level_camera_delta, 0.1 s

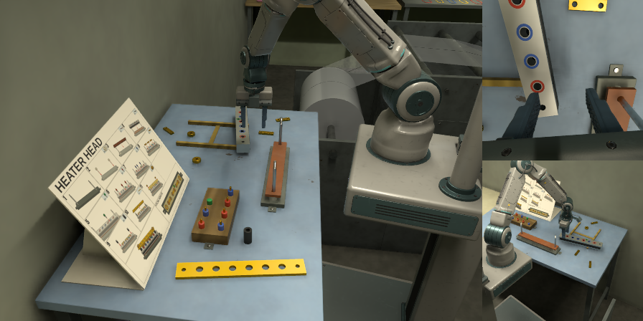R 38 607 1179, 0 100 0, 100 0 -4, 53. Base. Camera 702, 0 54 84, 100 1 0

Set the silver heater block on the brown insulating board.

R481499549500496500500
